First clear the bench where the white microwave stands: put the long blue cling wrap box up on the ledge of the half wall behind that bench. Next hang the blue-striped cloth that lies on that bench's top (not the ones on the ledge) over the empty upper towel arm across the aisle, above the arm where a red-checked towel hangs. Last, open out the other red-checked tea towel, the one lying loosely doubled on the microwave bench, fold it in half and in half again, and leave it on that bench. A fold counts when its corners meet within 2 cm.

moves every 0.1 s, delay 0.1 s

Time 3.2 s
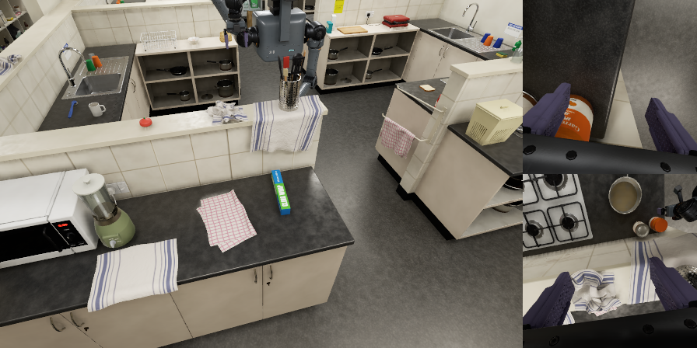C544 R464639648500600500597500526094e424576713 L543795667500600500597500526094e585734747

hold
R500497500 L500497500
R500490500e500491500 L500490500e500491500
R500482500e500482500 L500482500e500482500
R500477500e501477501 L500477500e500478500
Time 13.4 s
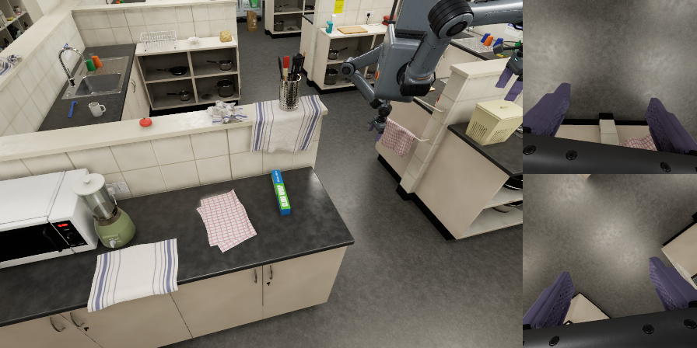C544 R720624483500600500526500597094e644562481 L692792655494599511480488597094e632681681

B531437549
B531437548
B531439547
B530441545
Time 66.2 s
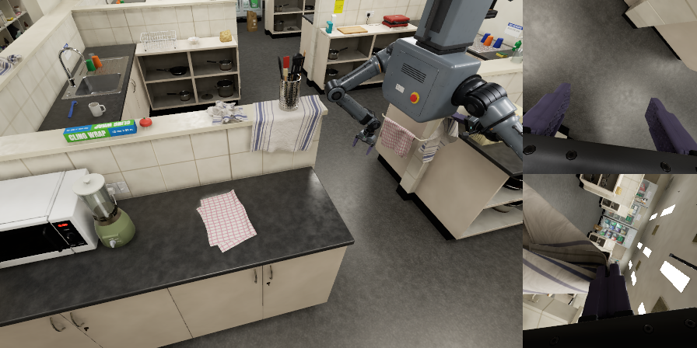C544 R745698578463515592446416492003e750676443 L658792625488599505428488569094e593681616

B494569492
B494570492
B494569493
B495567493
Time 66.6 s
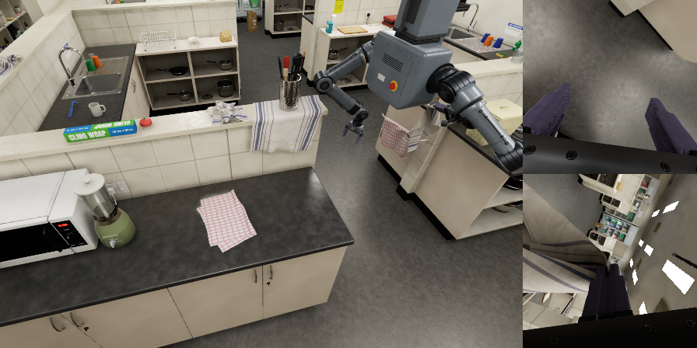C544 R733698604465515593446416493003e734676470 L647792653489599506430488570094e581681646

B495564493
B495561493
B495557494
B495552494
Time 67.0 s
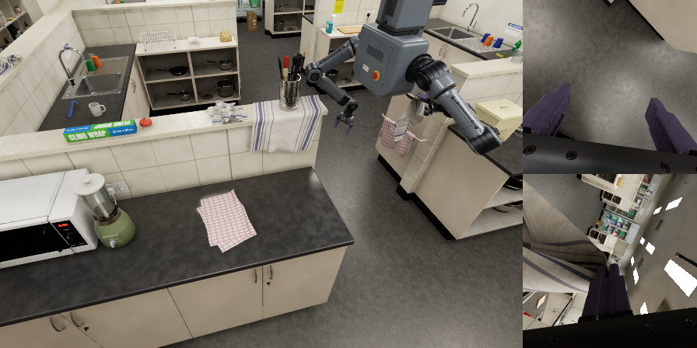C544 R722698629467515593445416494003e722676494 L638792680489599506431488572094e572681673

B496546495
B497540495
B497533496
B498526497
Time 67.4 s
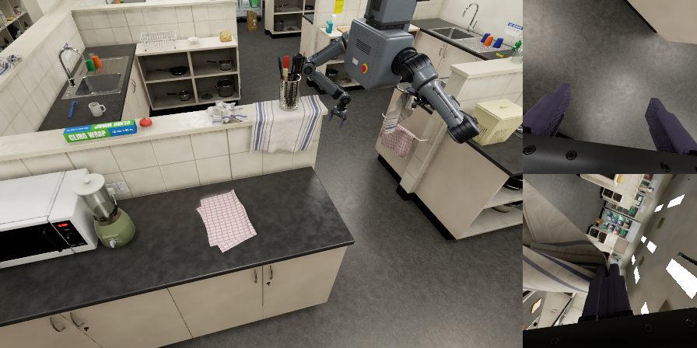C544 R715698646469515594445416495003e713676510 L632792698489599506433488573094e567681691

B498518498
B499510499
B500504501
B502503507
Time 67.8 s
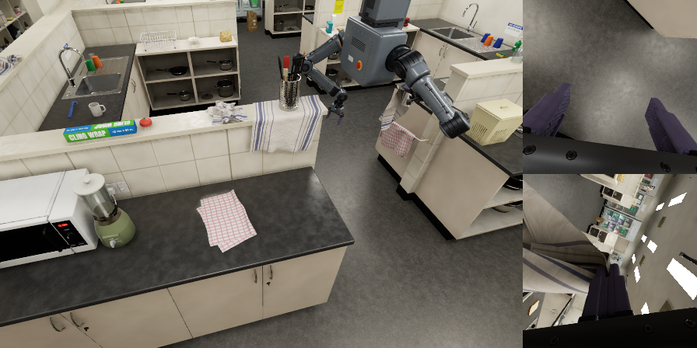C544 R713698652469515594445416495003e711676514 L629792705489599506433488573094e565681697

B505506517
B507510527
B510514536
B512517545
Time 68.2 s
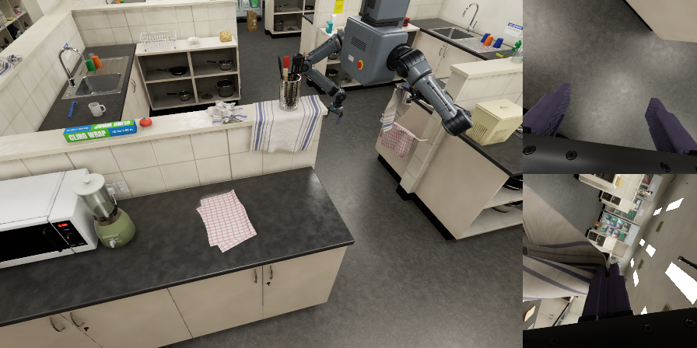C544 R713698660463515592446416492003e721676525 L627792707489599505429488569094e562681695

B514521553
B515523560
B517526566
B518528570
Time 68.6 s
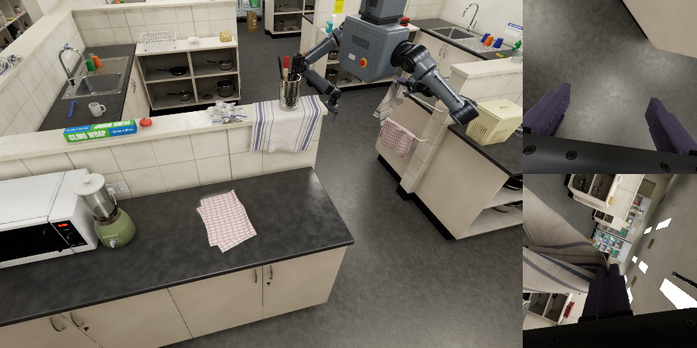C544 R710698682448515584448416483003e743676552 L617792715488599503418488556094e555681691

B519529574
B519530577
B520530579
B520531579
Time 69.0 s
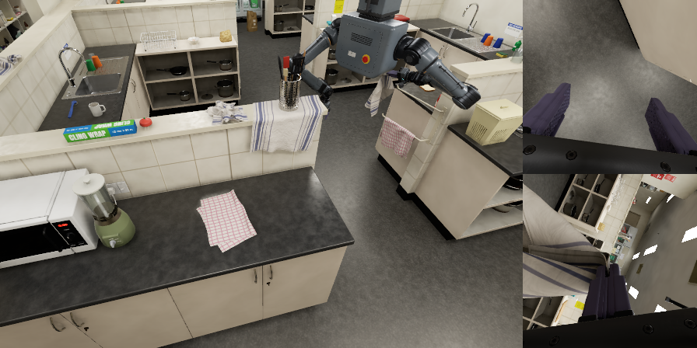C544 R703698708433515572452416473003e758676582 L605792721487599501408488538094e549681686

B519530578
B518529575
B518528572
B517526567
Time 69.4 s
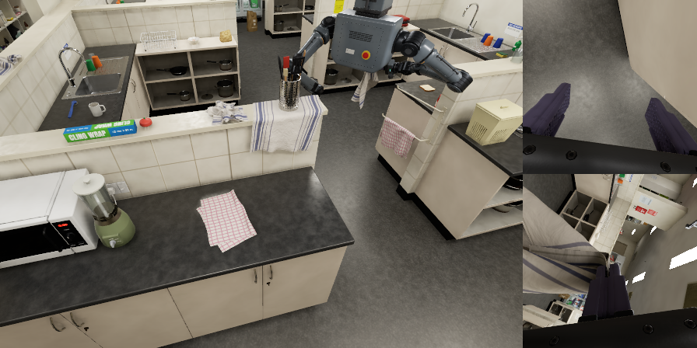C544 R686698735417515554460416462003e771676627 L588792725488599498402488515094e543681678

B516524561
B514521554
B512517547
B510514538
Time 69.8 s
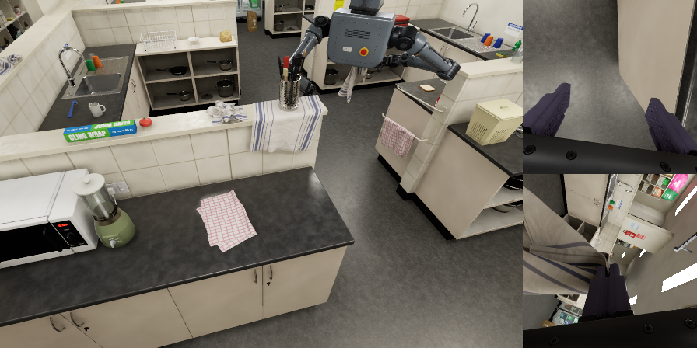C544 R667698756408515536469416455003e772676670 L574792725488599495401488495094e539681669

B508511529
B505507520
B503504510
hold
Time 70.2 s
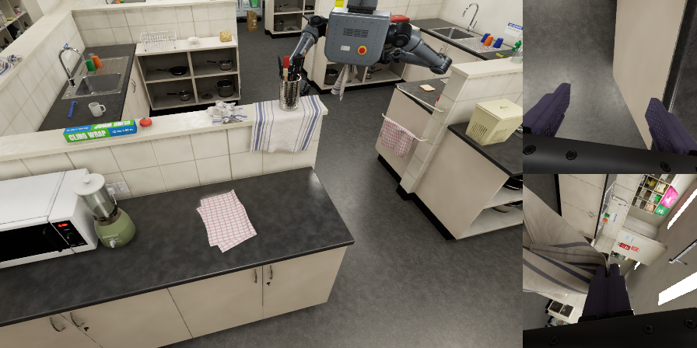C544 R659698762405515528473416452003e771676682 L568792724489599494402488487094e538681666

hold
hold
hold
hold
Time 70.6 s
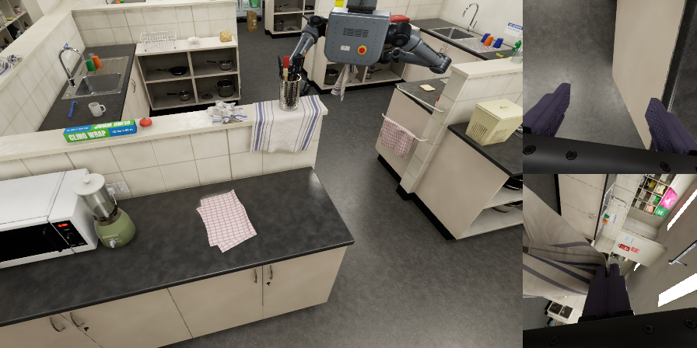C544 R659698762405515528473416452003e771676682 L568792724489599494402488487094e538681666

hold
hold
hold
hold
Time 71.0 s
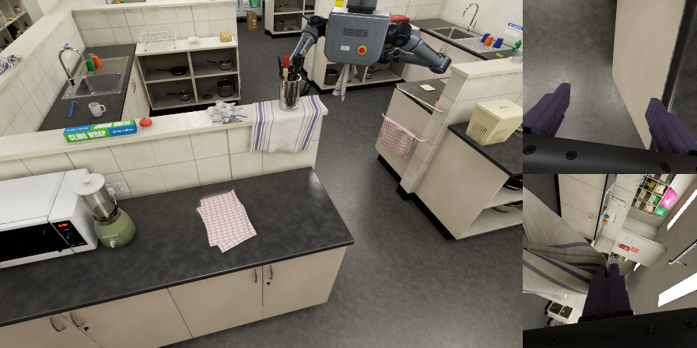C544 R659698763405515528473416452003e771676683 L568792724489599494402488487094e538681666

hold
hold
hold
hold
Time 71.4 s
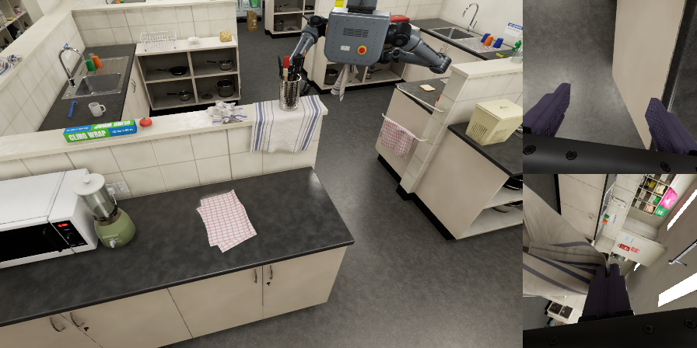C544 R659698763405515528473416452003e771676683 L568792724489599494402488487094e538681666

hold
hold
hold
hold
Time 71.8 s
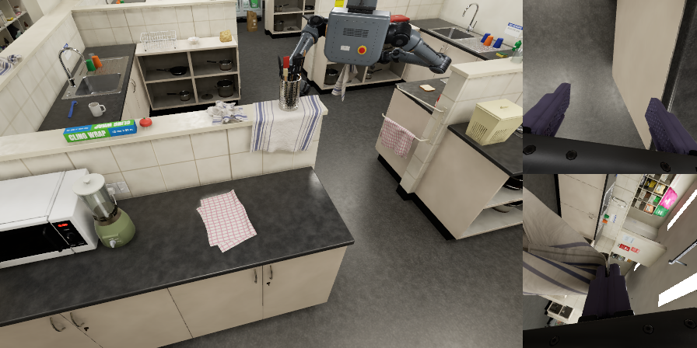C544 R659698763405515528473416452003e771676683 L568792724489599494402488487094e538681666

hold
hold
hold
hold
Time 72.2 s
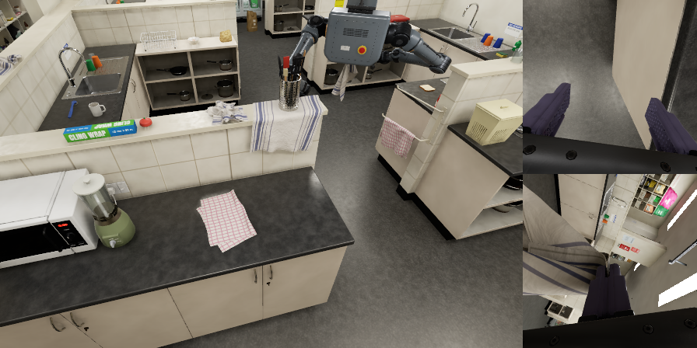C544 R659698763405515528473416452003e771676683 L568792724489599494402488487094e538681666

hold
hold
hold
hold
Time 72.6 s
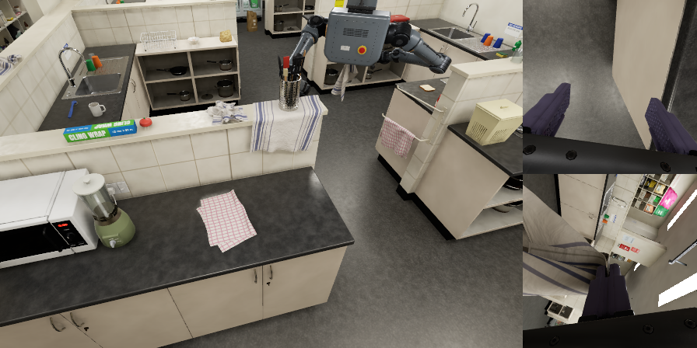C544 R659698763405515528473416452003e771676683 L568792724489599494402488487094e538681666

hold
hold
hold
hold
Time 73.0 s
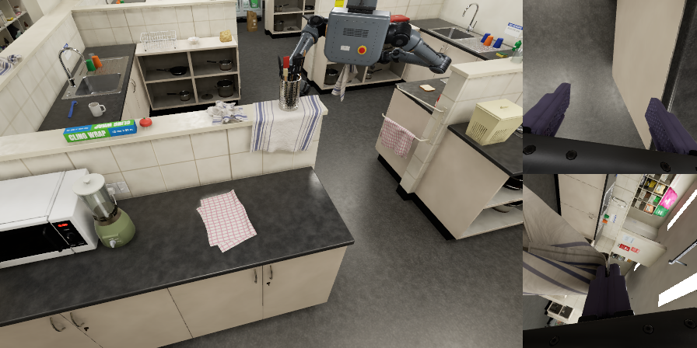C544 R659698763405515528473416452003e771676683 L568792724489599494402488487094e538681666

R516500504500504497500
R533500508500509494500
R545500510499512491500
R547499511499512491500
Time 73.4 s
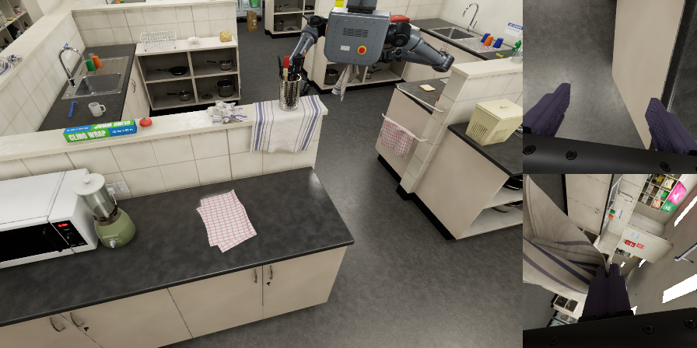C544 R668698765409521536463418455003e775667676 L568792724489599494402488487094e538681666

R549499512500513491500
R550499512500513491500
R550499511499513490500
R549500511499513490500
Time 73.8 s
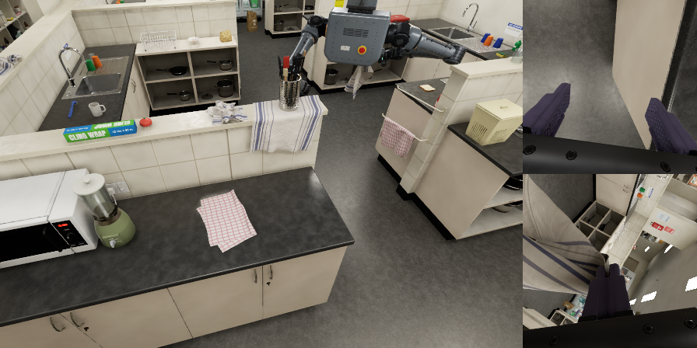C544 R690698770422534553444425465003e779651667 L568792724489599494402488487094e538681666

R549499511500513491500
R550499511499513491500
R551499511499513490500
R551499511500514490500
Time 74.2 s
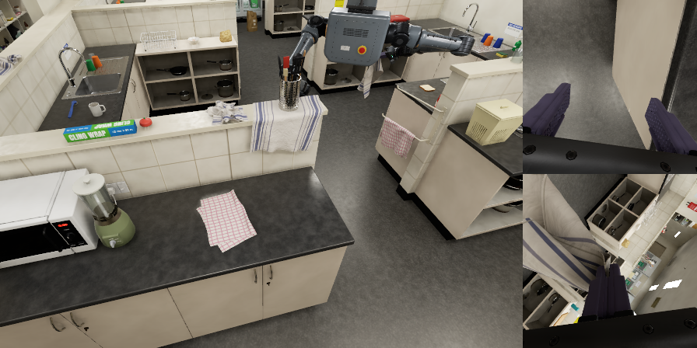C544 R712697776439545566428434479003e779639662 L568792724489599494402488487094e538681666

R550499510500514491500
R550499510499513491500
R551499510499513490500
R551498510500513490500
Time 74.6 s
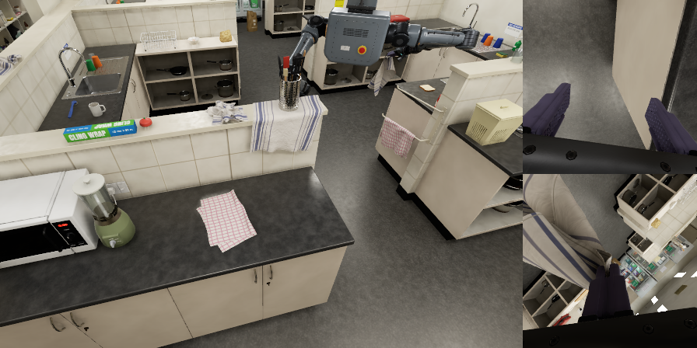C544 R735697780461552576417445495003e779631659 L568792724489599494402488487094e538681666

R551498509500513490500
R551498509499513490500
R551498509499513491500
R551497509499514491500
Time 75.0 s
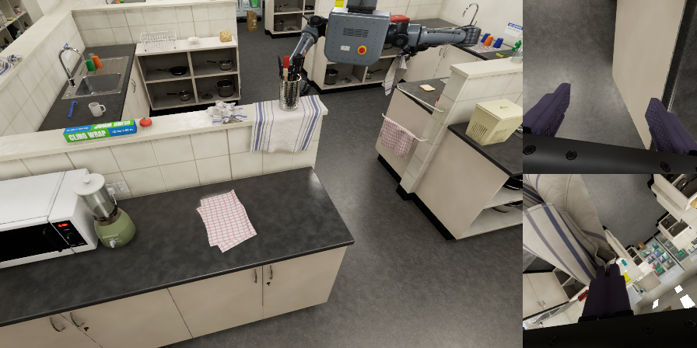C544 R757696785485557581410458512003e779629659 L568792724489599494402488487094e538681666

R551498509499514490500
R551498509500513490500
R551497508500513490500
R551497507499513490500
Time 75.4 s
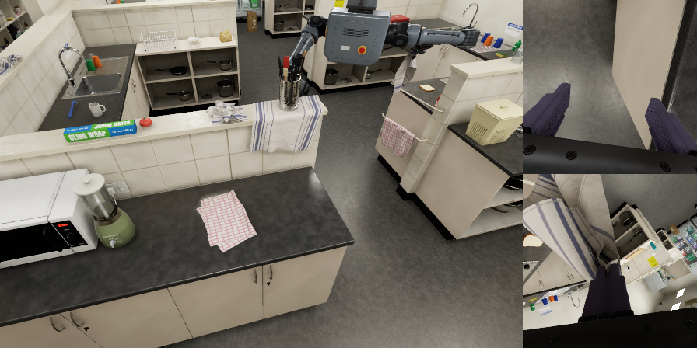C544 R780695789510558581409471531003e779633661 L568792724489599494402488487094e538681666

R551496508499513490500
R551497508499514490500
R550497507499514490500
R550497507499513491500
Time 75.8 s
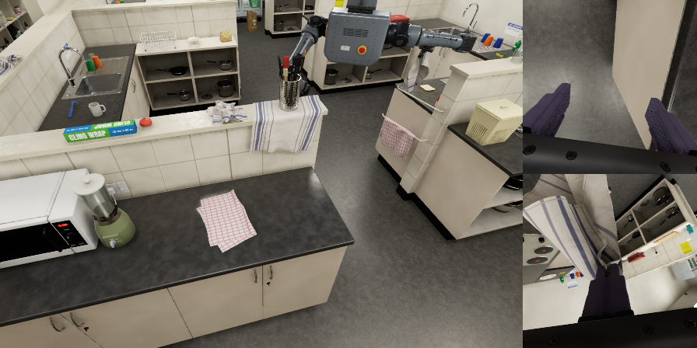C544 R803694793534555576414485549003e780642666 L568792724489599494402488487094e538681666

R550497507499513491500
R548500507499514491500e500521520
R538513505498514494500e499521522
R527526504497514497500
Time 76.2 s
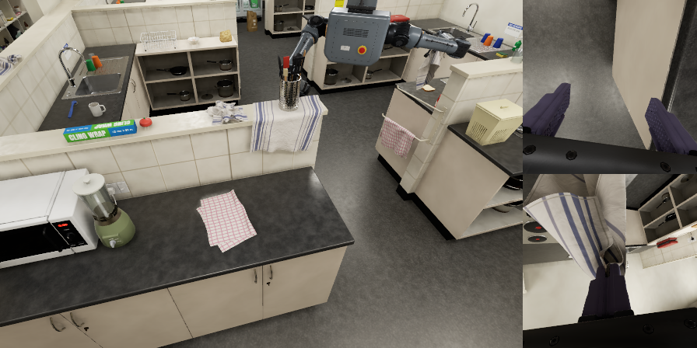C544 R824694796555551566425496566003e780652674 L568792724489599494402488487094e538681666

R514537502497513500500
R504543501497511503500
R500546499496511504500
R499546500496511504500
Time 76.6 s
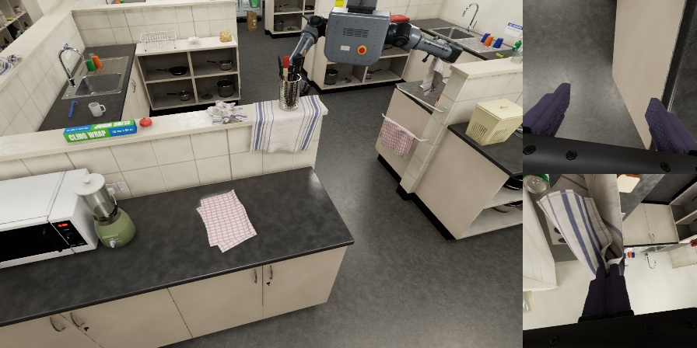C544 R830711797565555552438499579003e777663684 L568792724489599494402488487094e538681666

R498545500496511505500
R498545500496510505500e489521523
R499544500497510504500e489518524
R499542499497510504500e488517524
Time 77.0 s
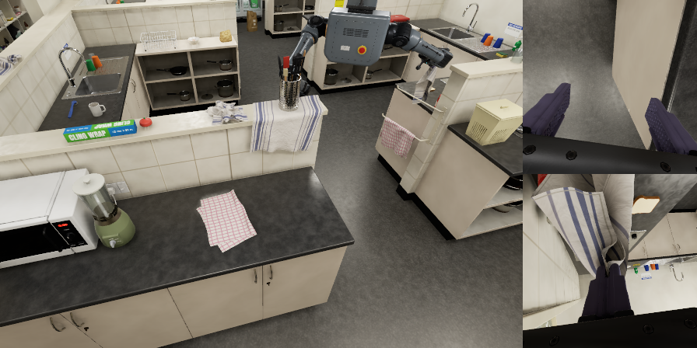C544 R829731797568563537452500588003e772673694 L568792724489599494402488487094e538681666

R499535499497509504500
R499525500497506503500
R499513500499503501500
hold
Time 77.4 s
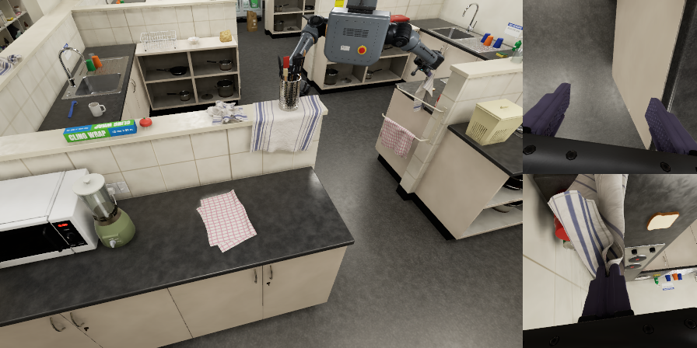C544 R829745797569568527462502592003e768678701 L568792724489599494402488487094e538681666

hold
hold
hold
hold
